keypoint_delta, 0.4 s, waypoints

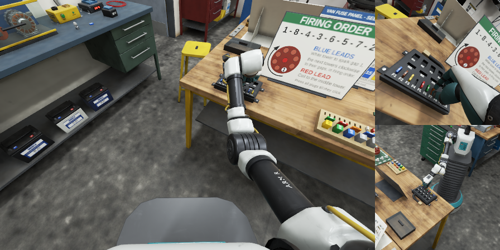R 278 471 591, 3 100 6, 54 -7 84, 0, tips 15 38 124, 16 56 125, 6 43 74, -10 40 66, -21 39 59. Base. Camera 531, 0 81 59, 100 0 0

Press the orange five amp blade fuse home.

R500515500500500496500501496t504532484i506471485m500500497r500500497l501501497
